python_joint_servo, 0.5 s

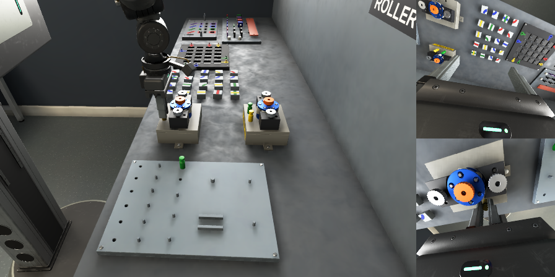R joints 106 -2 -123 101 -54 10 17, 466 -20 58, 0 0 -100, -9 -100 0, 12. L joints 132 15 -130 76 -75 46 143, 591 229 332, 0 0 -100, 0 100 0, 110. Torso joints 758. Base. Camera 573 -646 449, 2 79 -62, 100 -3 -2
right.servo_j([1.857, -0.037, -2.143, 1.763, -0.946, 0.177, 0.289])
right.gripper.move(0.012)
left.servo_j([2.310, 0.259, -2.276, 1.331, -1.307, 0.797, 2.490])
left.gripper.move(0.110)
torso.move(0.758)
base.move(0.000, 0.000, 0.000)

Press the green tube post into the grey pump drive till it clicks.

right.servo_j([1.858, -0.037, -2.143, 1.761, -0.947, 0.179, 0.287])
right.gripper.move(0.027)
left.servo_j([2.309, 0.260, -2.275, 1.332, -1.306, 0.795, 2.492])
